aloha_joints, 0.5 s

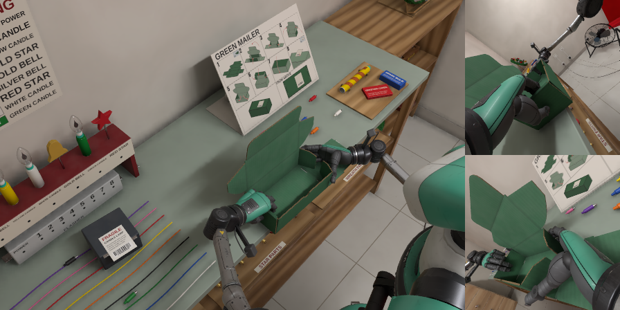R joints -5 12 29 102 100 -64 6, 454 -280 51, 24 97 -9, 97 -24 -2, 96, tips 15 -28 114, 21 123 113, 4 120 116, -13 119 114, -27 111 97. L joints 85 26 -94 72 -34 55 83, 501 -60 50, -1 -43 -90, 36 84 -41, 13, tips 15 -33 123, 22 -61 125, 5 -60 125, -11 -44 56, -22 -42 51. Torso joints 220. Base. Camera 221 587 1142, 33 -55 -76, -86 -51 0
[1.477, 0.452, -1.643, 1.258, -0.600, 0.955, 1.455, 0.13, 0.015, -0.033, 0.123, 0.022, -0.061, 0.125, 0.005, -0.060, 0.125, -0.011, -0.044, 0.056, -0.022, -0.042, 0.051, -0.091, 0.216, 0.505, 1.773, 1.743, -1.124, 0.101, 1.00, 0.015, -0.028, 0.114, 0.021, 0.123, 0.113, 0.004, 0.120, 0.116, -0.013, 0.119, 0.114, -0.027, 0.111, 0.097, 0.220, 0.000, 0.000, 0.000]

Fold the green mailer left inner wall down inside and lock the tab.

[1.390, 0.437, -1.562, 1.158, -0.505, 1.059, 1.341, 0.00, 0.019, -0.060, 0.111, 0.021, -0.045, 0.119, 0.005, -0.043, 0.116, -0.011, -0.044, 0.055, -0.021, -0.042, 0.052, -0.082, 0.211, 0.507, 1.740, 1.761, -1.136, 0.091, 1.00, 0.015, -0.028, 0.113, 0.021, 0.122, 0.113, 0.004, 0.120, 0.116, -0.012, 0.119, 0.114, -0.028, 0.114, 0.095, 0.220, 0.000, 0.000, 0.000]
